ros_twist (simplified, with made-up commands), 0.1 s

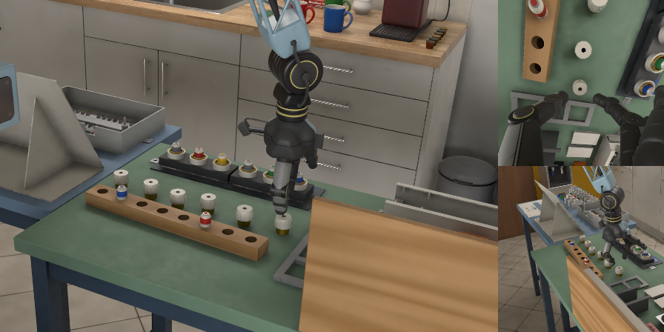R 727 -237 90, 8 3 -100, 96 26 8, 44, tips 0 -35 176, 30 124 157, 0 33 178, -30 124 157. Camera -410 -792 742, 79 45 -43, 51 -86 5

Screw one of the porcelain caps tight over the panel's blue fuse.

twist: {linear: {x: -0.002, y: -0.011, z: -0.016}, angular: {x: -0.02, y: 0.00, z: -0.02}}
gripper: {position: 0.045}
thumb: {thumb_x: 0.000, thumb_y: 0.000, thumb_z: 0.000}
index: {index_x: 0.000, index_y: 0.000, index_z: 0.000}
middle: {middle_x: 0.000, middle_y: 0.000, middle_z: 0.000}
ring: {ring_x: 0.000, ring_y: 0.000, ring_z: 0.000}
